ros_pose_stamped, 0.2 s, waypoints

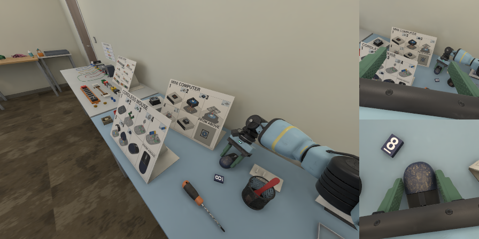R 591 -169 30, -33 47 -82, 82 58 0, 57. L 317 228 582, 87 -38 -32, -42 -90 -6, 110. Base. Camera 189 12 551, 79 10 -60, 13 -99 0
right_pose: {position: {x: 0.5914, y: -0.1685, z: 0.0304}, orientation: {x: -0.439, y: -0.847, z: -0.140, w: 0.267}}
right_gripper: {position: 0.0573}
left_pose: {position: {x: 0.3170, y: 0.2280, z: 0.5822}, orientation: {x: 0.790, y: -0.192, z: 0.573, w: 0.104}}
left_gripper: {position: 0.1100}
base: {forward: 0.0000, left: 0.0000, turn_left: 0.000}

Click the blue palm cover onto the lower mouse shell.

right_pose: {position: {x: 0.5915, y: -0.1691, z: 0.0259}, orientation: {x: -0.440, y: -0.845, z: -0.142, w: 0.268}}
right_gripper: {position: 0.0515}
left_pose: {position: {x: 0.3170, y: 0.2278, z: 0.5823}, orientation: {x: 0.790, y: -0.192, z: 0.573, w: 0.104}}
